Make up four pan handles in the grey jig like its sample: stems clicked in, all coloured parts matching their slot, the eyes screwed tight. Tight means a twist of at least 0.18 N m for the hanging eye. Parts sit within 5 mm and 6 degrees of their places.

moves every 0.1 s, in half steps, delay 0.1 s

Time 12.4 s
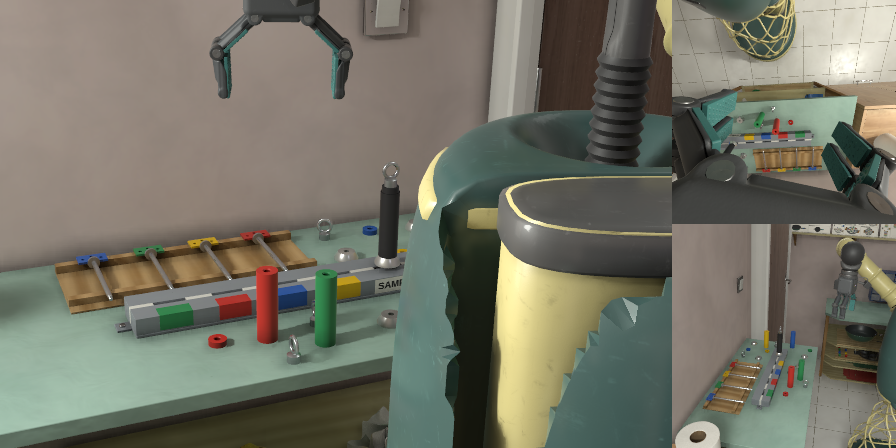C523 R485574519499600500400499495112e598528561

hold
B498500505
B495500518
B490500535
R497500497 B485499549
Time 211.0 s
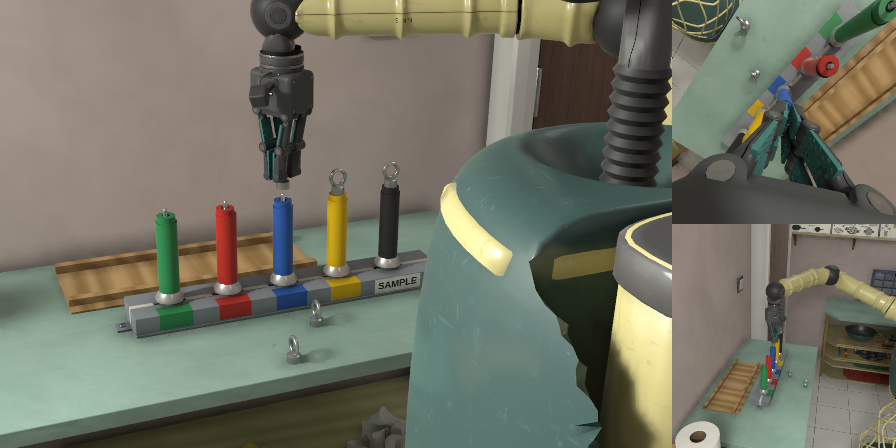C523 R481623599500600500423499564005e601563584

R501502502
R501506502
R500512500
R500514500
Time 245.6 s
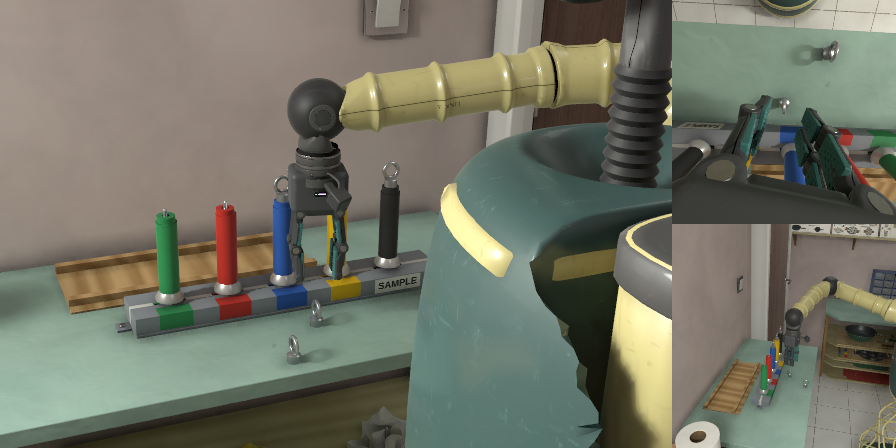C523 R495658580499600500406499466042e615585590

R501520498502484501500
R500504500500496500500
hold
hold
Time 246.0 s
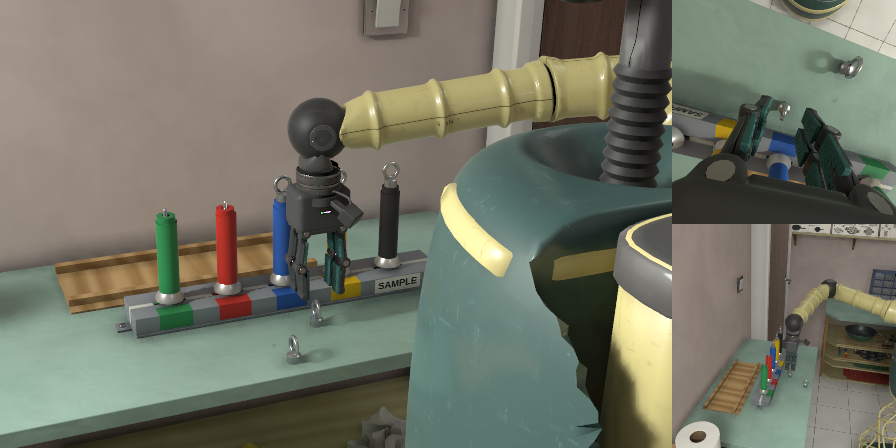C523 R495660580499600500409499459042e615587590

R498522499500500500500
R498542499
R498550499500498500500
R500542500
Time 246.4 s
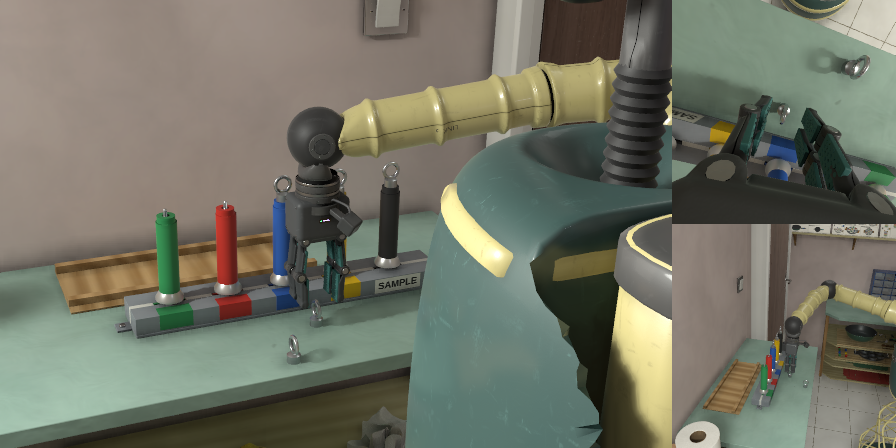C523 R495666580499600500409499459042e614590590

R501522498
R501506498
hold
hold
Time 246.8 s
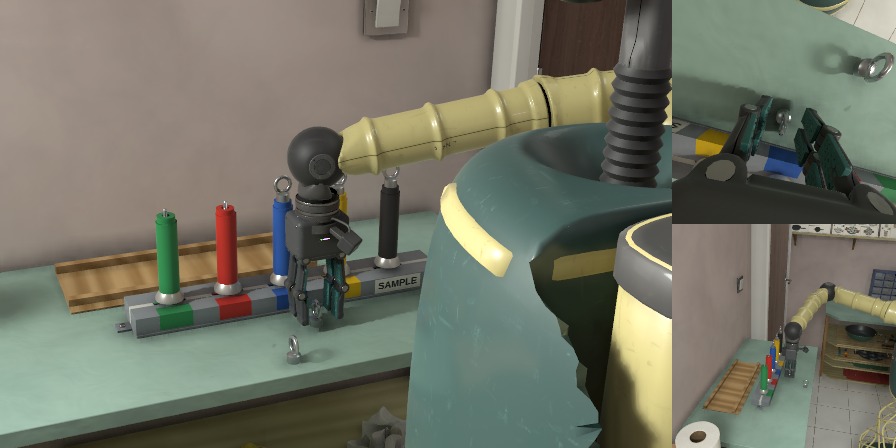C523 R495671580499600500409499458042e614591590

R500500500500500500460
R500500500500500500460
R500500500500500500460
hold
hold
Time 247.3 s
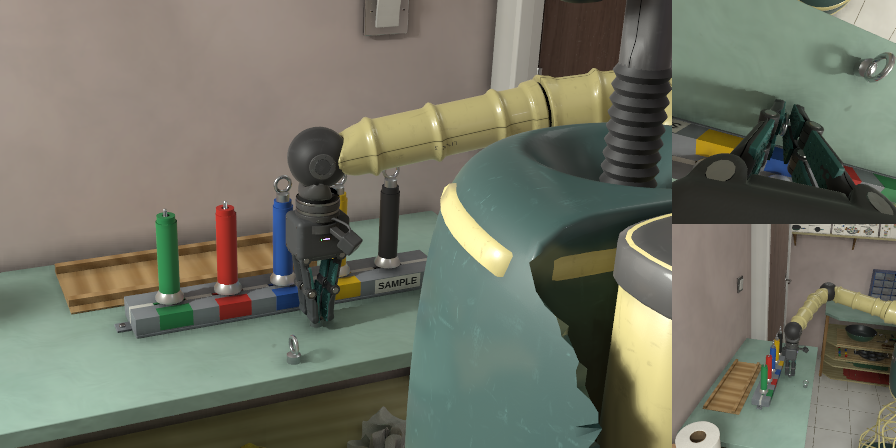C523 R495671580499600500409499458005e614591590

hold
R498484499500502500500
R498454499500506500500
R499426498500516500500e505466495
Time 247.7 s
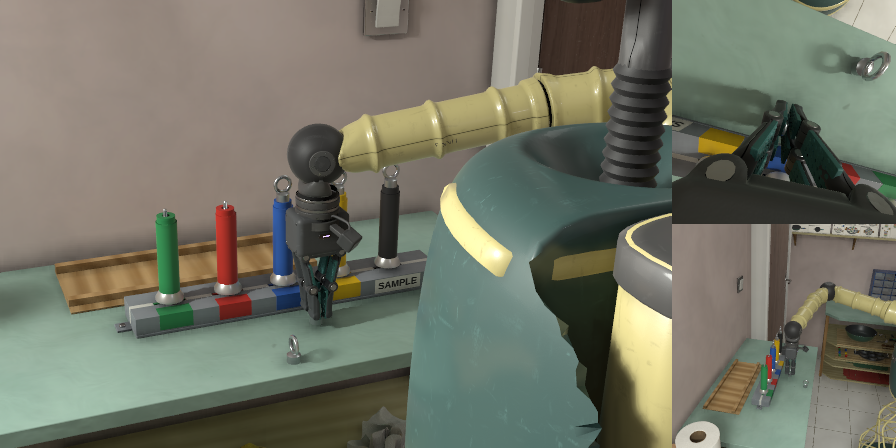C523 R495664580499600500408499462005e614589590

R498406499500530500500e508458494
R493398502500542500500e498448491
R484396506500552500500e486444490
R469402508501556498500
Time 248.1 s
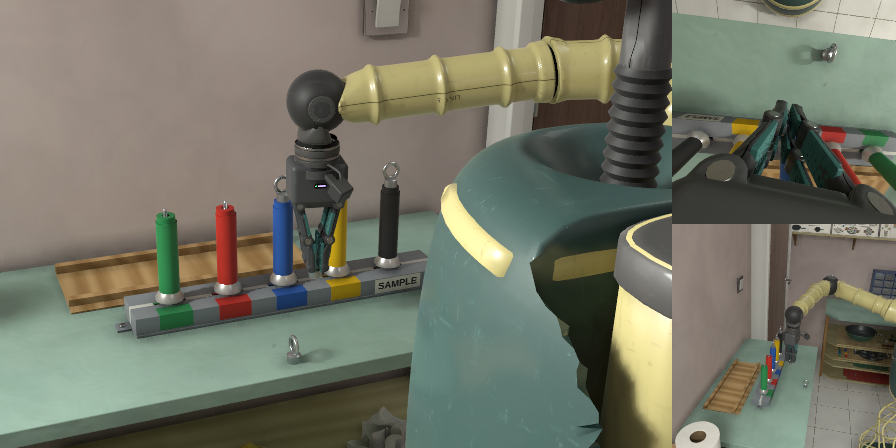C523 R493645581499600501401499490005e614578588

R453410512501558498500
R435422517500558500500
R421438522500556500500
R412452526500552500500
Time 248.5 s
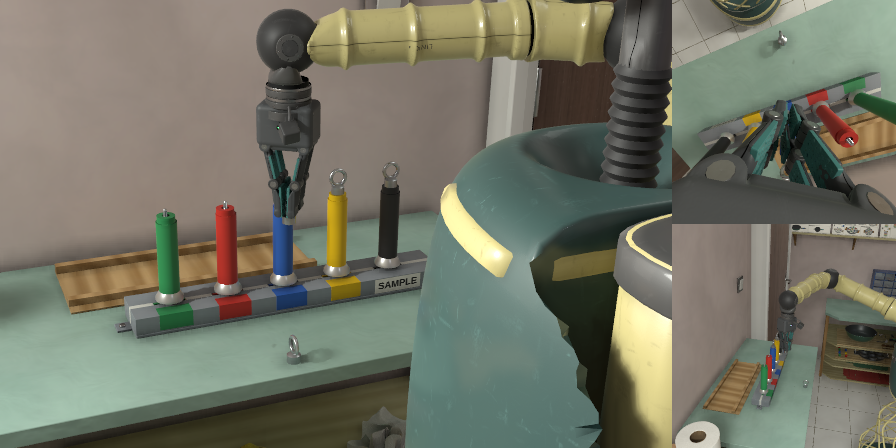C523 R478626585500600500407500538005e601567586

R408464525502548501500
R419478521502542501500
R438494516501534502500
R460504510503520503500
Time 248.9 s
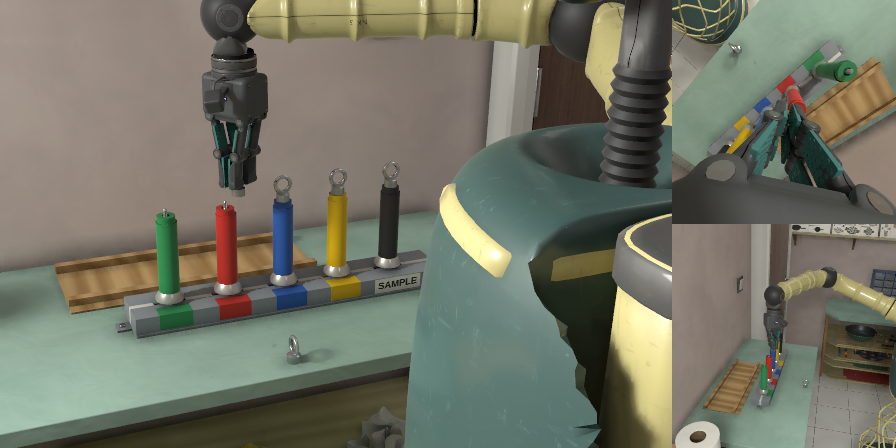C523 R463622589500600499421500562005e584564582

R484506506
R498502501502502501500
hold
hold
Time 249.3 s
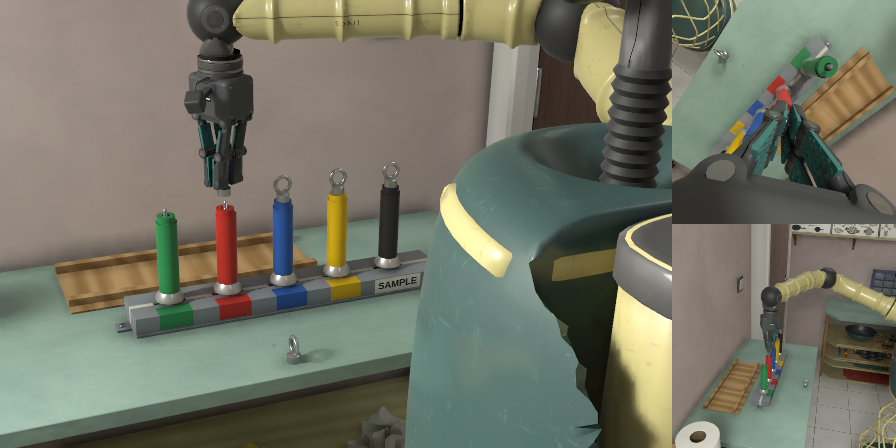C523 R461623590499600501424499565005e582564582

R500506500500498500500
R502512501
R504516501
R502514501
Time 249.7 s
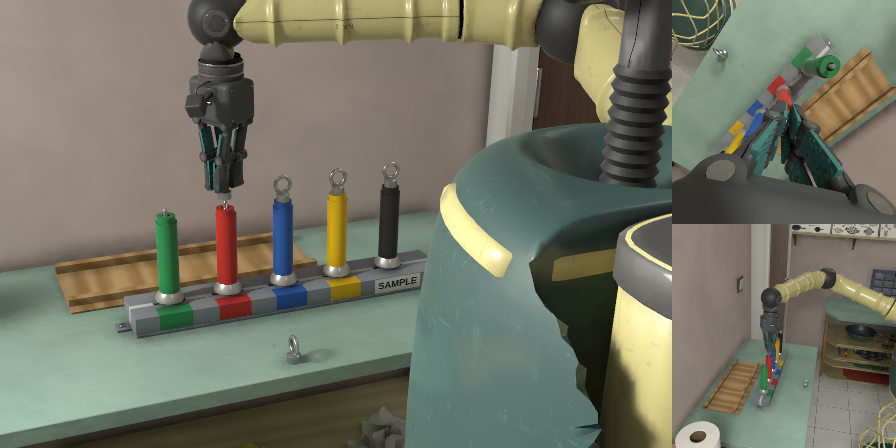C523 R461626590499600501423499564005e582565582

R500512500
R500512500
R500510500
R500504500500500500500
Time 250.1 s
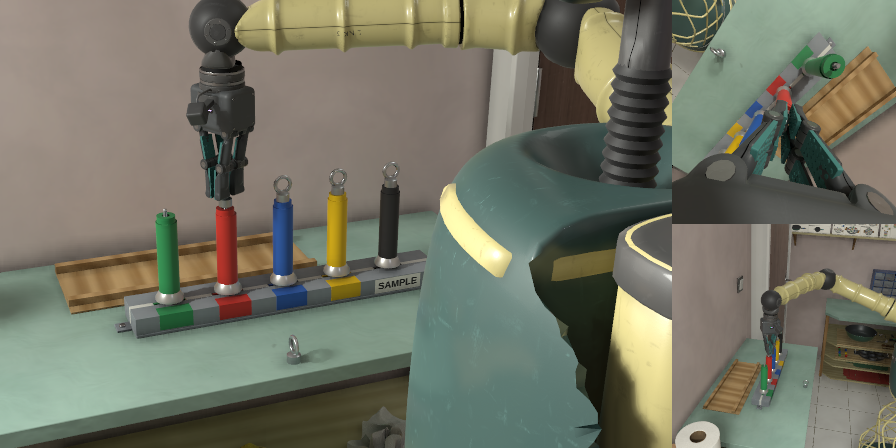C523 R461627590499600501423499564005e582566583

hold
hold
R500504500500542500500
R500504500500586500500e499488496
R500504500500600500500
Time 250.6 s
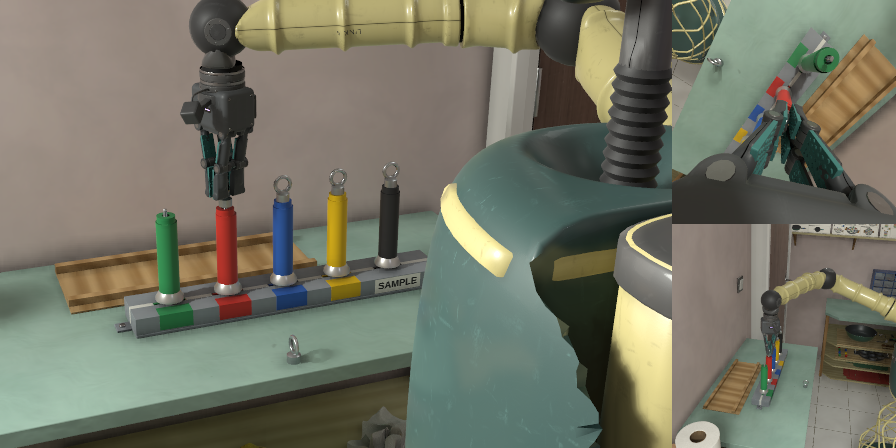C523 R461627590499600501446499584005e582564582

R502504501500602500500
R500504500500604500500
R500504500500606500500
R500504500500606500500
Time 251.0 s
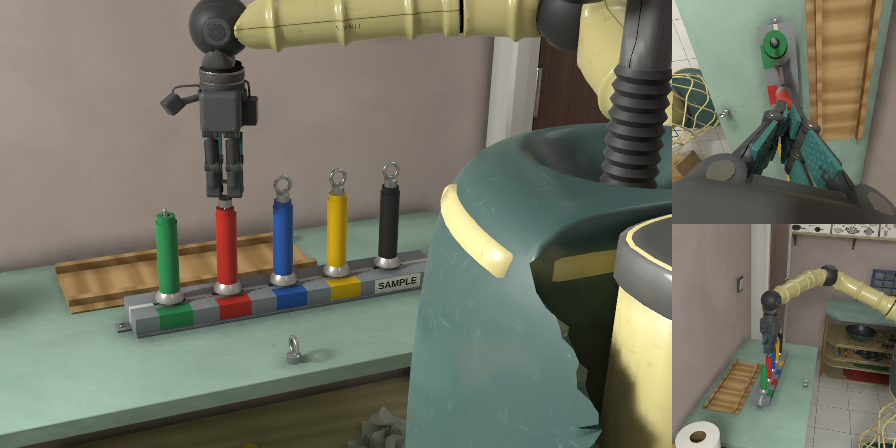C523 R461627590499600500531500595005e581559580

R500504500500608500500
R500504500500608500500
R500504500500606500500
R500504500500606500500
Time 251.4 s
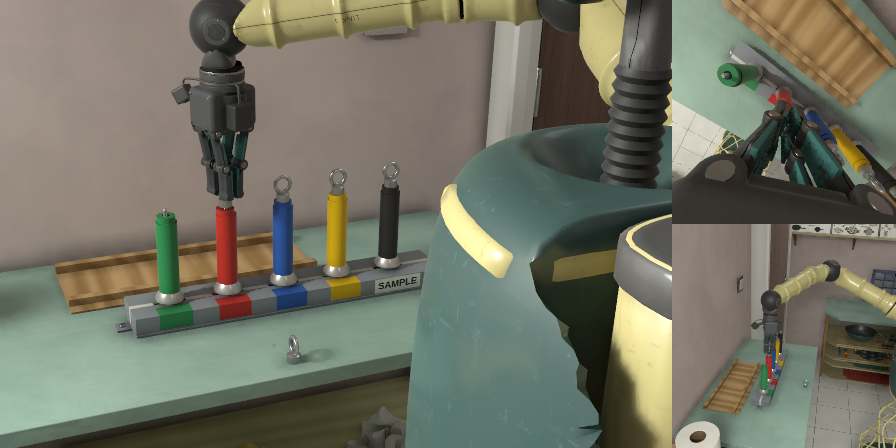C523 R461627590499600500585501552005e580551577

R502504501500608500500
R502504501500606500500
R500504500500606500500
R500504500500606500500
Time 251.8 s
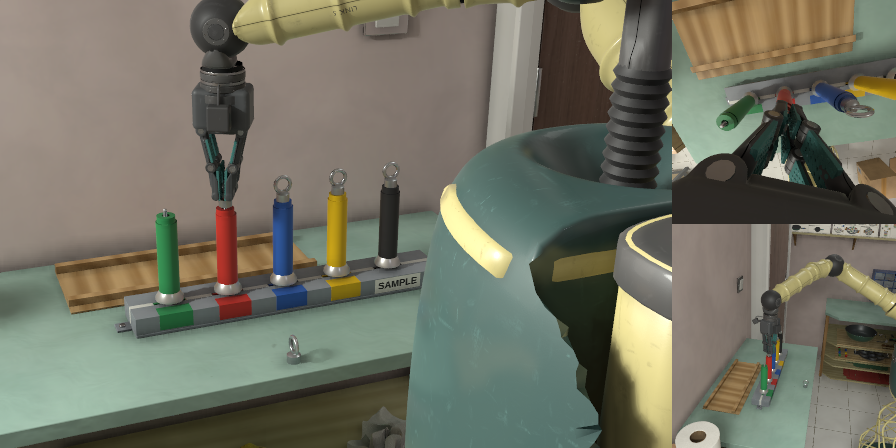C523 R461627590499600500597501474005e578544572

R500504500500606500500e487468478
R502504501500608500500
R502504501500608500500
R500504500500602500500
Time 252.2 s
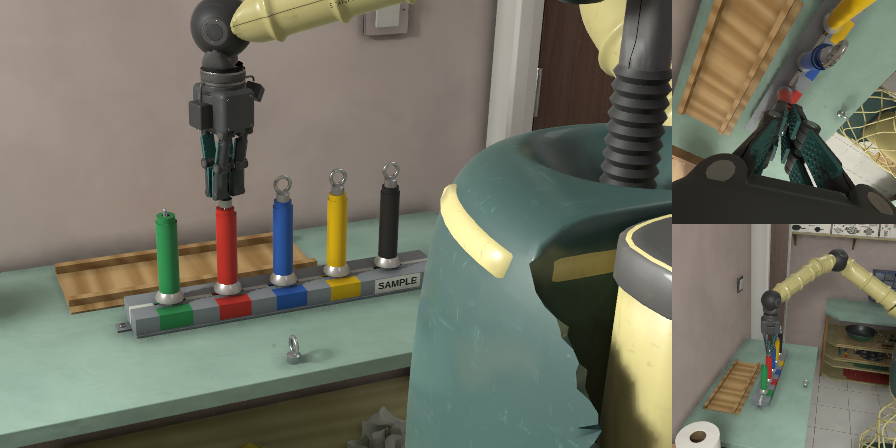C523 R461628590499600501539501408005e575535566

R500504500500566500500
hold
hold
hold
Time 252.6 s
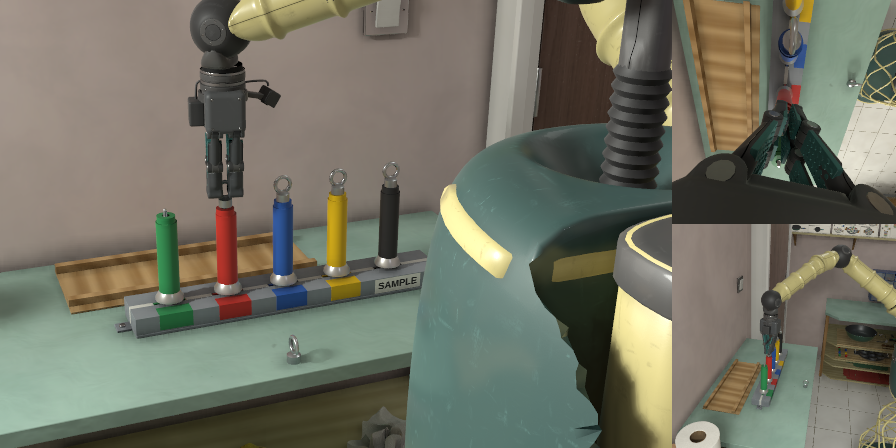C523 R461628590499600501520501402005e573532564

R500504500500500500532
hold
hold
hold
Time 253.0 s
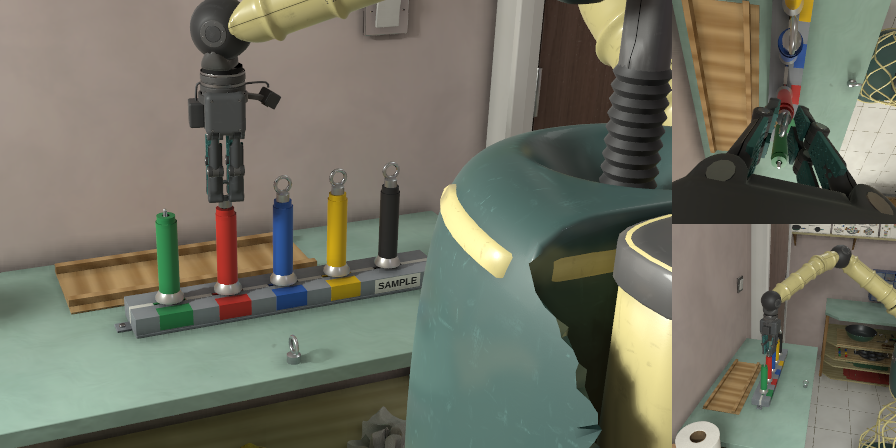C523 R461628591499600501520501402038e573533564

hold
hold
R500500500500474500500
R500500500501428498500
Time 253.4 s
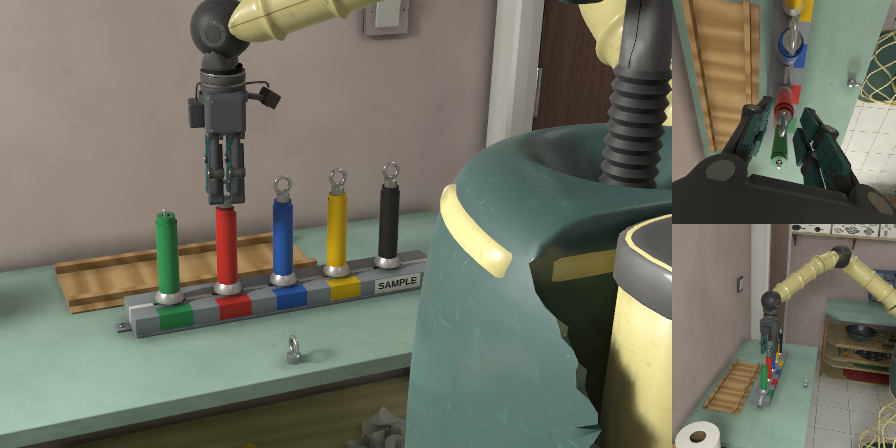C523 R461628590499600501528501404038e574533564

R502500501501400498500
R500500500500392500500
R500500500500392500500
R500500500500394500500
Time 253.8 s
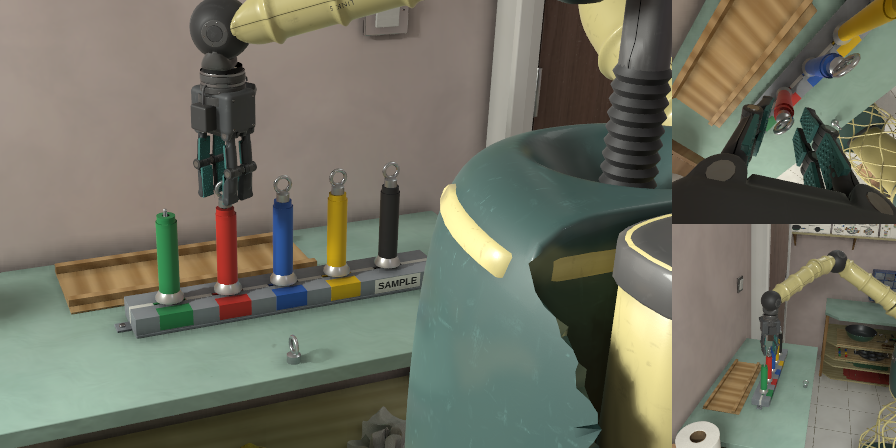C523 R461628591499600501588501452038e577542571

R500500500500394500500
R500500500500392500500
R499500498500394500500
R498500499500396500500
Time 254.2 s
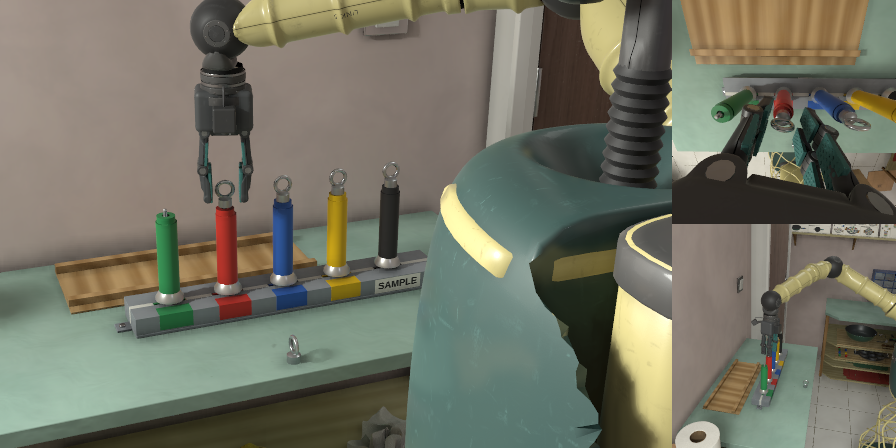C523 R461628590499600501595501531038e580550576

R500502500500396500500
R500500500500398500500
R501500498500398500500
R501500498500398500500
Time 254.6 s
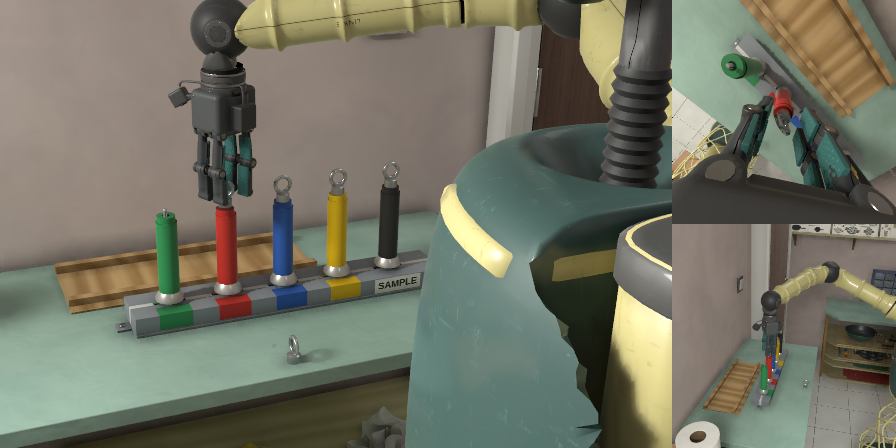C523 R461628590499600500545500589038e581557579

R500502500500398500500
R500500500501398498500
R500500500501398498500
R498500499500398500500
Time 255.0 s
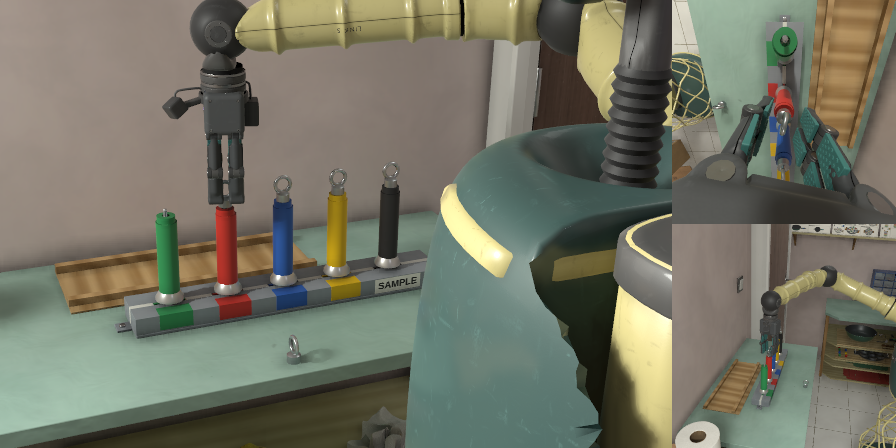C523 R461628591499600501460499592038e582563582

R500500500500398500500
R500500500500398500500
R501500498500398500500
R499500498500398500500e502528509
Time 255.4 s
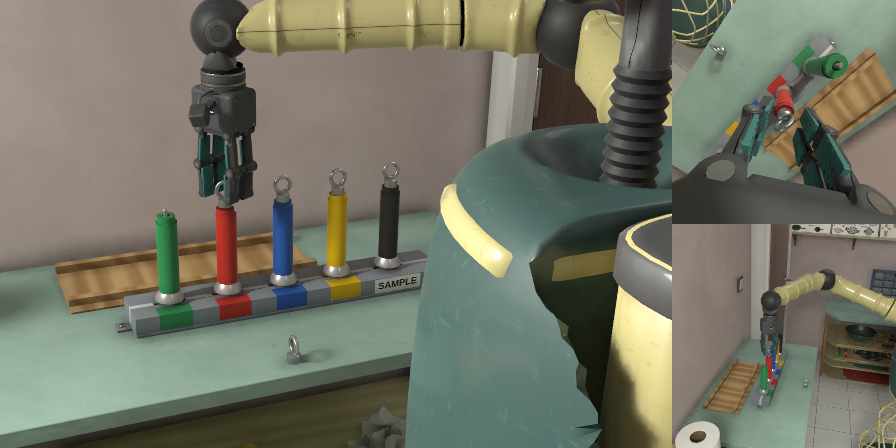C523 R461628590499600500411499546038e583568583

R498500499500398500500
R500500500501398498500
R500500500500398500500
R499500498500398500500
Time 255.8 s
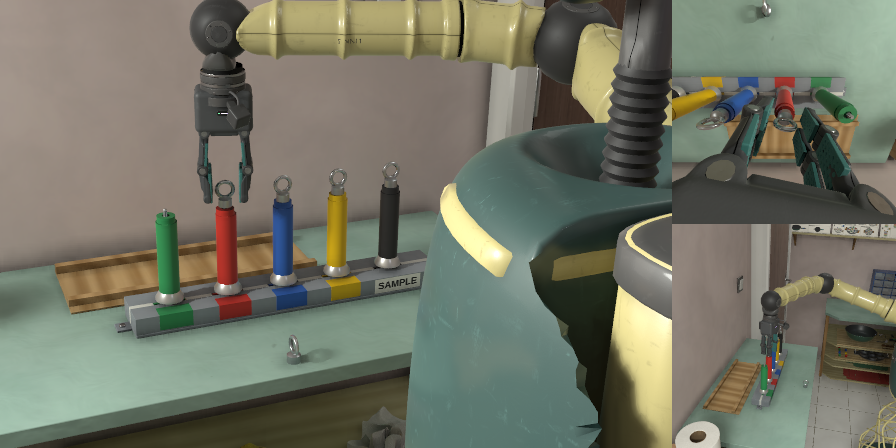C523 R461628590499600500405499470038e583573585

R500502500500398500500
R500500500500398500500
R500498500500398500500
R501498498501408498500e497520503
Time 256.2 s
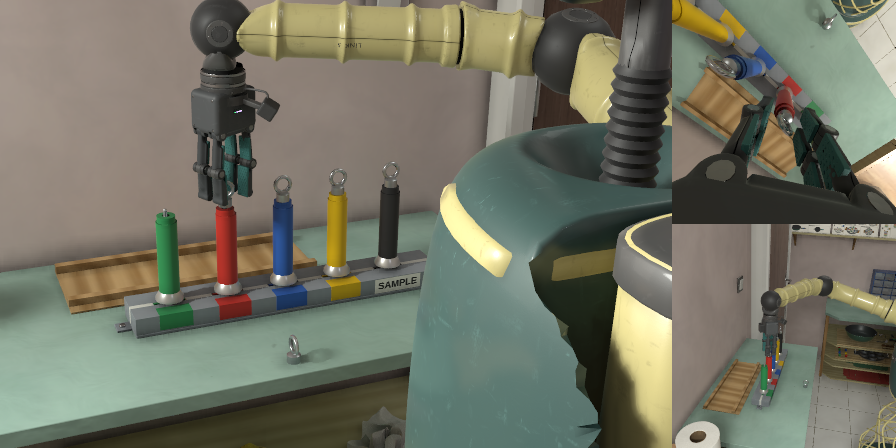C523 R461628591499600500453500411038e582576586

R500500500501446498500
R498502499500482500500
hold
hold
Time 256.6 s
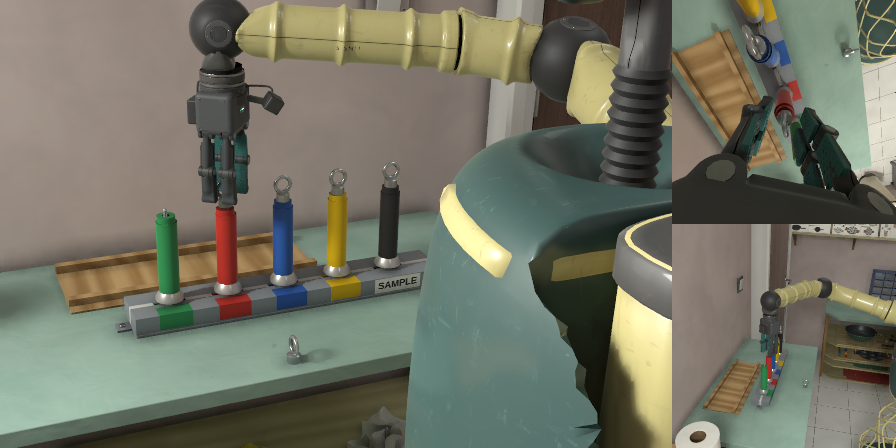C523 R461628590499600500476500403038e582579586

R500500500500500500462
hold
hold
hold
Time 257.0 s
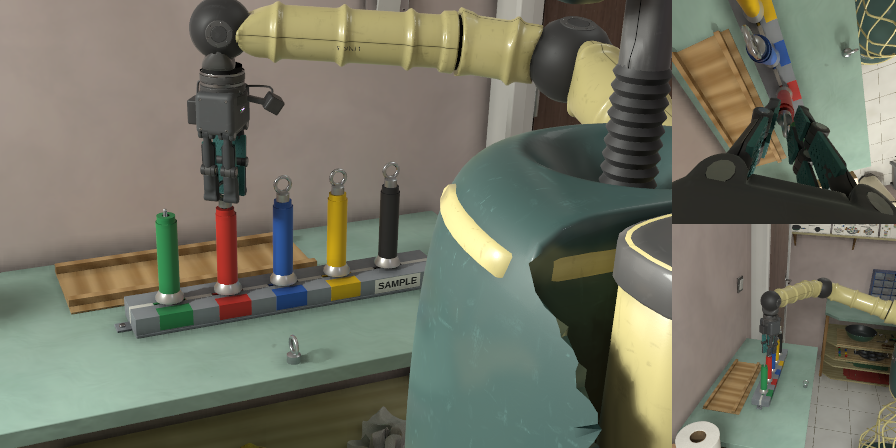C523 R461628590499600500477500403005e582579586

hold
hold
R500498500502510501500
R500498500502548501500
R500498500500586500500
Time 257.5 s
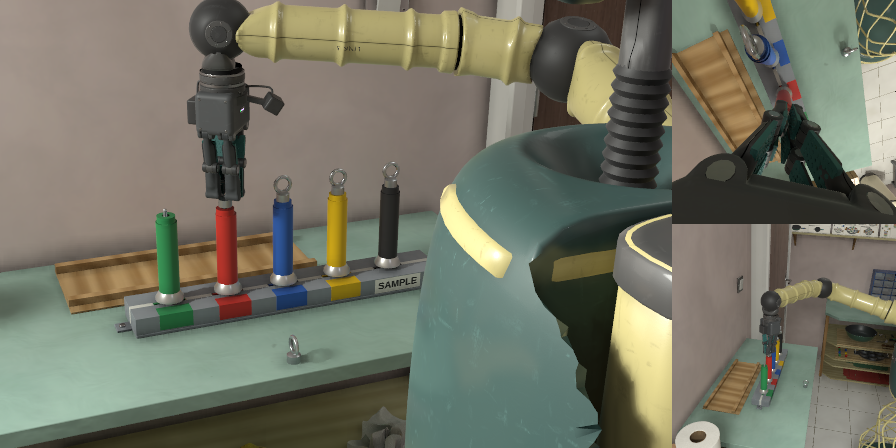C523 R461628590499600500461500408005e582578586

R500498500500600500500
R500498500500602500500
R500498500500602500500
R500498500500602500500
